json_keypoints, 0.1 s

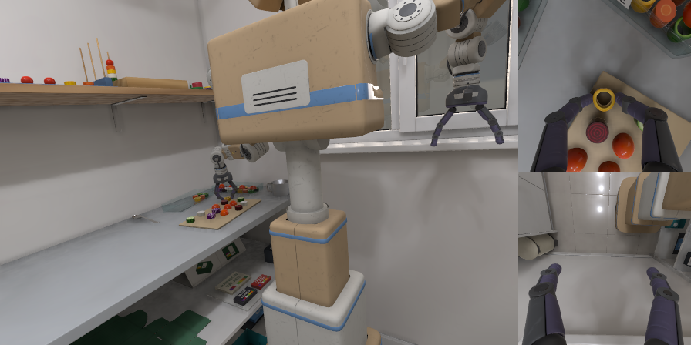R 248 -383 262, 0 0 -100, 0 100 0, 126, tips 0 -74 146, 0 74 147. L 253 570 26, 27 17 -95, 65 -76 5, 30, tips 0 23 146, 0 -24 147. Base. Camera -714 -370 381, 79 59 -18, 58 -81 -12
{"right": {"points": [248.3, -382.8, 381.9, 247.9, -455.7, 261.8, 248.1, -309.6, 261.9], "thumb": [0.0, -74.4, 146.1], "index": [0.0, 73.6, 146.7]}, "left": {"points": [220.8, 550.2, 140.3, 269.1, 551.2, 27.7, 236.8, 589.2, 25.2], "thumb": [0.0, 22.7, 146.1], "index": [0.0, -23.8, 146.7]}, "base": [0.0, 0.0, 0.000]}

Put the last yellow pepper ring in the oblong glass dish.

{"right": {"points": [248.4, -382.8, 381.9, 248.1, -455.7, 261.8, 248.2, -309.6, 261.9]}, "left": {"points": [220.3, 551.5, 158.2, 263.6, 558.6, 45.2, 241.5, 584.6, 43.5], "thumb": [0.0, 16.9, 144.3], "index": [0.0, -16.9, 145.1]}}
